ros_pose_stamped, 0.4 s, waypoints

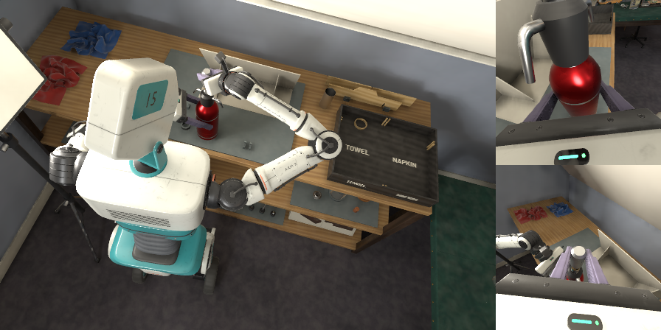R 471 -77 371, 60 53 -60, 66 -75 0, 33. L 468 -86 126, 19 -80 -56, -97 -23 0, 93. Base. Camera -316 -244 1271, 46 -3 -89, 14 -98 10
right_pose: {position: {x: 0.4711, y: -0.0768, z: 0.3708}, orientation: {x: -0.838, y: -0.314, z: -0.418, w: 0.158}}
right_gripper: {position: 0.0332}
left_pose: {position: {x: 0.4682, y: -0.0861, z: 0.1262}, orientation: {x: 0.693, y: -0.548, z: 0.368, w: 0.289}}
left_gripper: {position: 0.0931}
base: {forward: 0.0000, left: 0.0000, turn_left: 0.000}

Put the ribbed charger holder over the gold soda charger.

right_pose: {position: {x: 0.4712, y: -0.0767, z: 0.3354}, orientation: {x: -0.838, y: -0.314, z: -0.417, w: 0.158}}
right_gripper: {position: 0.0004}
left_pose: {position: {x: 0.4683, y: -0.0858, z: 0.1254}, orientation: {x: 0.694, y: -0.548, z: 0.367, w: 0.289}}
left_gripper: {position: 0.0832}
